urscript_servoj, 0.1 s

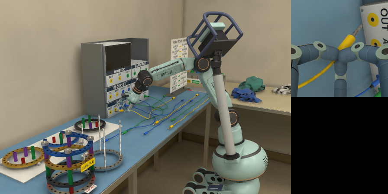R joints -42 11 86 -34 47 103, 531 333 61, 53 10 -84, 61 -73 30, 1, tips 0 -9 133, 5 3 130, -8 7 133. Torso joints 34. Base. Camera -363 1648 606, 47 -84 -28, -87 -49 0
servoj([-0.7367, 0.1970, 1.5044, -0.5933, 0.8191, 1.7928])
rq_move(254)
set_thumb([0.000, -0.009, 0.133])
set_index([0.005, 0.003, 0.130])
set_middle([-0.008, 0.007, 0.133])
set_torso([0.034])
set_base([0.000, 0.000, 0.0000])

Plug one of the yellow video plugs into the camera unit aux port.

servoj([-0.7645, 0.1573, 1.6660, -0.9445, 0.7690, 2.3045])
rq_move(255)
set_thumb([0.000, 0.002, 0.125])
set_index([-0.005, -0.003, 0.122])
set_middle([0.006, -0.003, 0.120])
